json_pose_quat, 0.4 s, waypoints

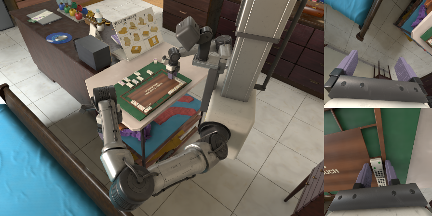R 390 -485 28, 0 0 -100, -39 -92 0, 36. L 438 281 303, 0 0 -100, 0 -100 0, 94. Base. Camera 90 761 1010, 20 -67 -72, -95 -31 3
{"right": {"position": [0.390, -0.485, 0.028], "rotation": [0.001, -0.980, 0.199, 0.000], "gripper": 0.036}, "left": {"position": [0.438, 0.281, 0.303], "rotation": [0.000, 1.000, 0.000, 0.000], "gripper": 0.094}, "base": [0.000, 0.000, 0.000]}

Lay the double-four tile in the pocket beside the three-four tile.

{"right": {"position": [0.400, -0.485, 0.051]}}
